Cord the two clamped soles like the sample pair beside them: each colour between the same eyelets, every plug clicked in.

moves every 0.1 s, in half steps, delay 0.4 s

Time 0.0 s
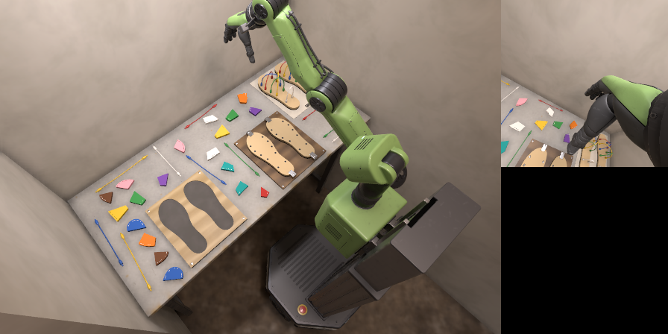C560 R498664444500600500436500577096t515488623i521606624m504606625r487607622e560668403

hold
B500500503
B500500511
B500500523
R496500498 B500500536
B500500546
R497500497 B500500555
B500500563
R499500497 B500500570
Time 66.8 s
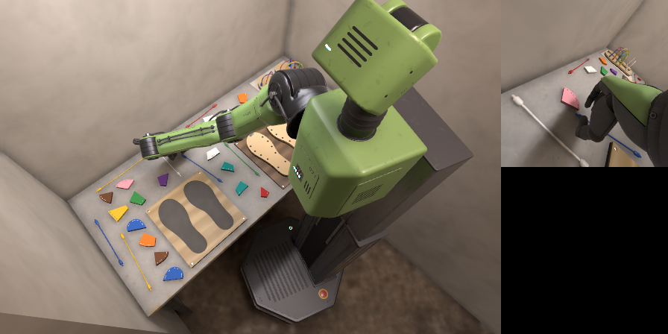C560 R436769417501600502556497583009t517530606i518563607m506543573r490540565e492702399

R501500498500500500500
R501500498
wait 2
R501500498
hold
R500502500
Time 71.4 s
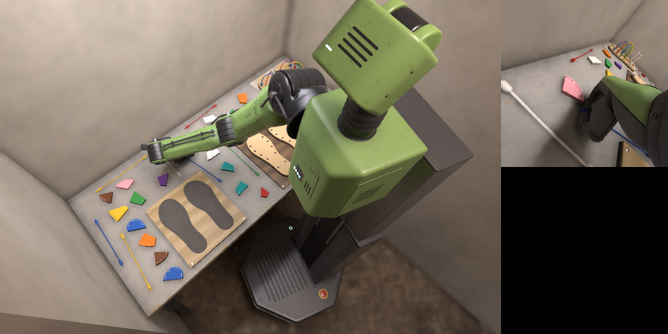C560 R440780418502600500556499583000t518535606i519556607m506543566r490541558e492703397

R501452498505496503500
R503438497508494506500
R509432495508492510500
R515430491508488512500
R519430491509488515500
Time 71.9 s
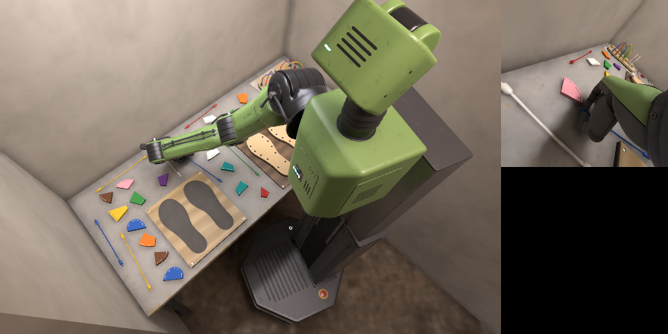C560 R439776417502600502555498583000t518535606i519556607m506544565r490542557e495703399

R521434492508486521500
R522438495507484528500
R527440488504484529500
R533438482503482528500
R534442474500478524500
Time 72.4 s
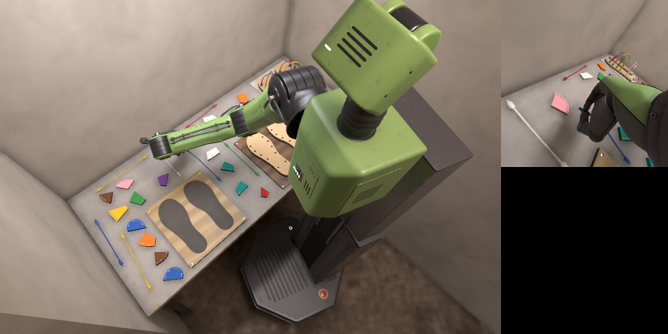C560 R442758416490599509548497588000t518535606i519556607m506544565r490542557e507703410

R532450473498474519500
R519470482498470508500
R506488492502466501500
R497498497503464497500
R496500498504464495500
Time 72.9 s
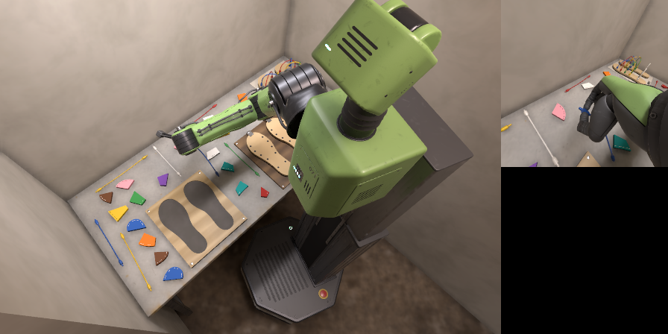C560 R449741412464593507531505595000t518535606i519556607m506544565r490542557e522697424

R498500499504464495500
R499500497506464496500
R497500497506464496500
R497500497506464496500
R495500496505464498500
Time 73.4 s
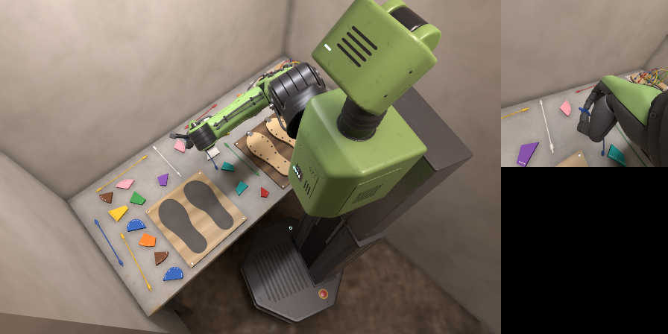C560 R451738410464593497500503600000t518535606i519556607m506544565r490542557e526690433

R496498494505464498500
R496498494506464496500t500504499i501496499
R497498492506464496500
R497500492506464496500
R497498492506464496500
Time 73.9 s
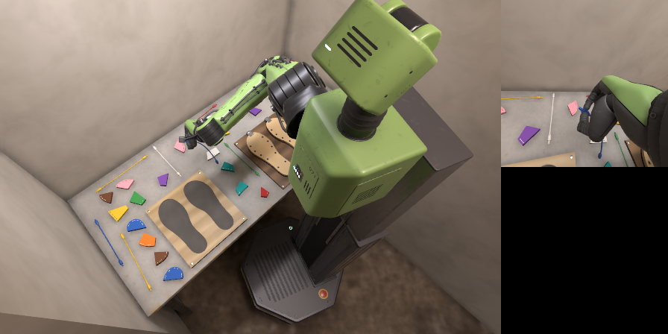C560 R450738409469594491466498594000t518535606i519556607m506544565r490542557e526680441

R496498489505464498500
R495498487503464497500
R495498487504464495500
R494496489506466496500
R492494488506470496500
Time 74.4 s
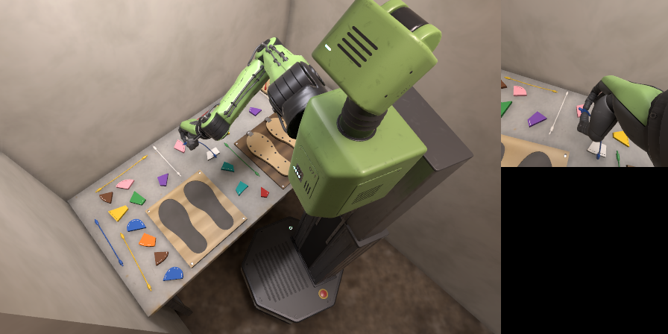C560 R449738407476596487437494578000t518535606i519556608m506544565r490542557e522668447

R494494489503476497500
R497496492501484498500
R498498495501492498500
hold
R501498498500498500500
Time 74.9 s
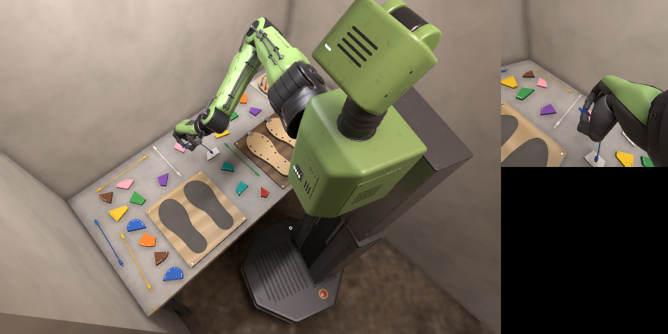C560 R448737403483597485417494555000t518535606i519556608m506544565r490542557e514656451

hold
hold
hold
R500500500
B500500494
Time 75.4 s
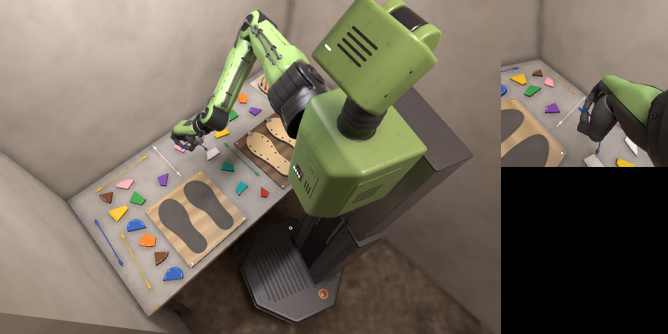C560 R448736402485598485413494549000t517535606i519556608m506544565r490542557e512653451

B500500480
B500500462
R502500501500502500500 B500500447
R503500503 B500500438
B500500437
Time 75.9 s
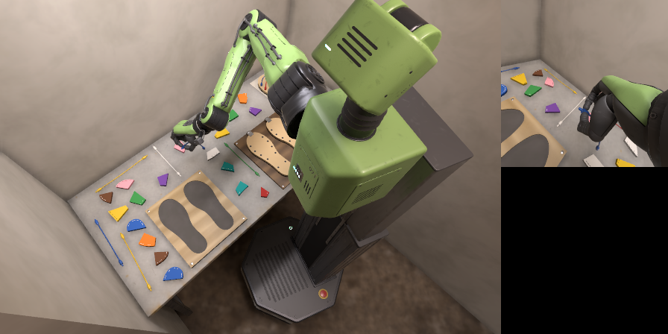C560 R448737403485598485414494550000t517535606i519556608m506544565r490542557e514653452

B500500443
B500500456
B500500473
R499500497
R497500497
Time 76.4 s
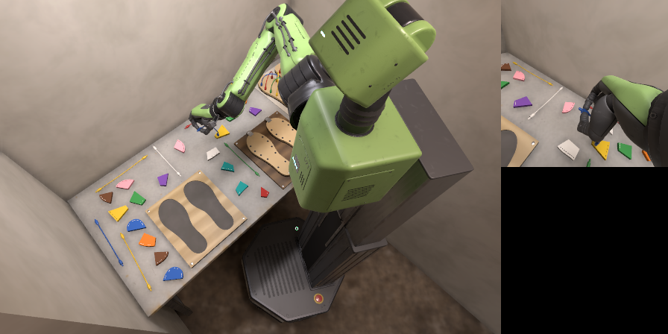C560 R464737426482598488426494567000t517535606i519556608m506544565r490542557e539653460

hold
hold
hold
hold
R500500500500500500500
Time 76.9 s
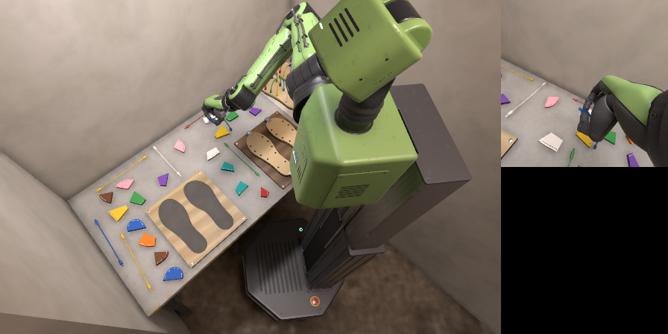C560 R470737432481598490431494572000t517535606i519556608m506544565r490542557e546654461

Ri500496497
hold
hold
hold
hold
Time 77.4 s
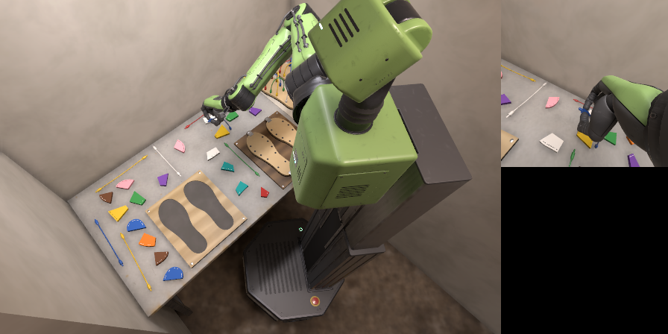C560 R470737432481598490431494572000t517535606i519556608m506544565r490542557e546654460

hold
hold
hold
R500498496501492498500
R499496488502484496500
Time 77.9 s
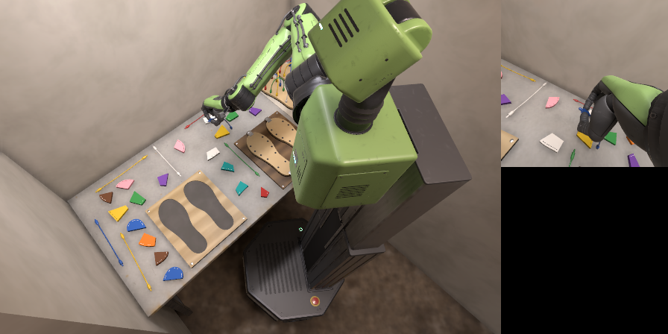C560 R470737432481598490431494572000t517535606i519556608m506544565r490542557e546654460

R497494479503476495500
R495492473503468493500
R496490470502466490500
R496492470504466491500
R493496486508476497500
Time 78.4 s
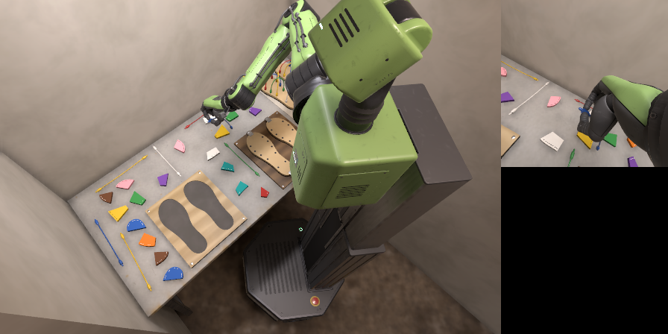C560 R470736430483598489425495566000t517535606i519556608m506544565r490542557e542650462

R491500505512488503500
R496508518513498506500
R498518519513504506500
R497526507509508504500
R494532493506508501500
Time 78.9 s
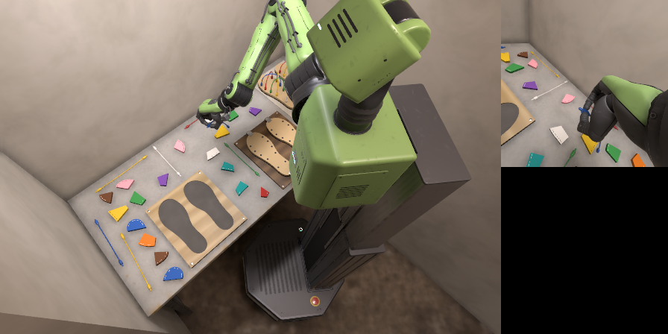C560 R468735425491599491410496544000t517535606i519556608m506544565r490542557e536645463

R494536475505504498500
R492540461503502495500
R488540446499500493500
R485542438496496494500
R481550441494496493500
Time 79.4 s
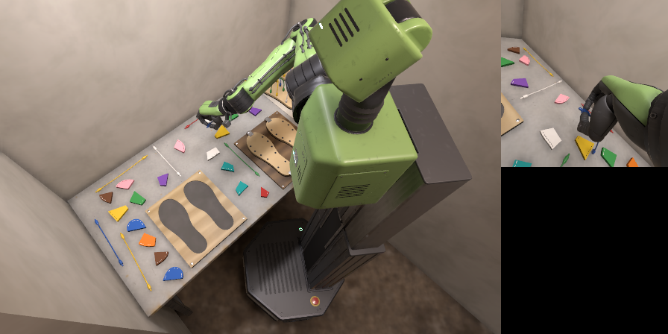C560 R468741427488599500413489547000t517535606i519556608m506544565r490542557e556674451

R478560448493496492500
R477564450493496492500
R479566451493496492500
R482564458492496494500
R487560470493496497500
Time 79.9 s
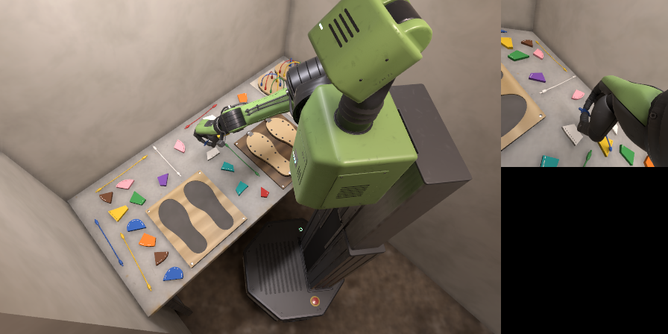C560 R464753413495600498411496546000t517535606i519556608m506544565r490542557e558701425

R491548481
R494536489496498498500
R496524494
R500516496
R501508498
